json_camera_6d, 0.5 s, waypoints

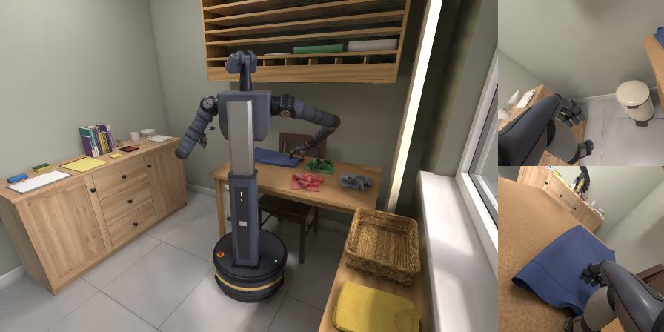R 368 -50 1956, -14 88 46, -89 -32 33, 72, tips 15 3 124, 21 90 126, 4 90 125, -12 91 122, -28 93 108. L -350 -158 1978, 3 89 46, 7 46 -89, 36, tips 15 -21 124, 21 -72 125, 4 -73 125, -12 -73 121, -28 -75 109. Base. Camera 788, -3 -92 -39
{"right": {"position": [0.368, -0.050, 1.956], "rotation": [-0.437, 0.359, -0.824, -0.888, -0.318, 0.332], "gripper": 0.072, "thumb": [0.015, 0.003, 0.124], "index": [0.021, 0.090, 0.126], "middle": [0.004, 0.090, 0.125], "ring": [-0.012, 0.091, 0.122], "little": [-0.028, 0.093, 0.108]}, "left": {"position": [-0.350, -0.158, 1.978], "rotation": [0.997, -0.055, 0.048, 0.067, 0.459, -0.886], "gripper": 0.036, "thumb": [0.015, -0.021, 0.124], "index": [0.021, -0.072, 0.125], "middle": [0.004, -0.073, 0.125], "ring": [-0.012, -0.073, 0.121], "little": [-0.028, -0.075, 0.109]}, "base": [0.000, 0.000, 0.000]}

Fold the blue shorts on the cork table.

{"right": {"position": [0.375, -0.051, 1.951], "rotation": [-0.438, 0.354, -0.826, -0.885, -0.333, 0.327], "gripper": 0.072, "thumb": [0.015, 0.002, 0.124], "index": [0.021, 0.090, 0.126], "middle": [0.004, 0.091, 0.126], "ring": [-0.012, 0.091, 0.122], "little": [-0.028, 0.092, 0.108]}, "left": {"position": [-0.349, -0.158, 1.978], "rotation": [0.997, -0.055, 0.048, 0.067, 0.459, -0.886], "gripper": 0.036, "thumb": [0.015, -0.021, 0.124], "index": [0.021, -0.073, 0.125], "middle": [0.004, -0.073, 0.126], "ring": [-0.012, -0.073, 0.121], "little": [-0.028, -0.075, 0.109]}, "base": [0.000, 0.000, 0.000]}
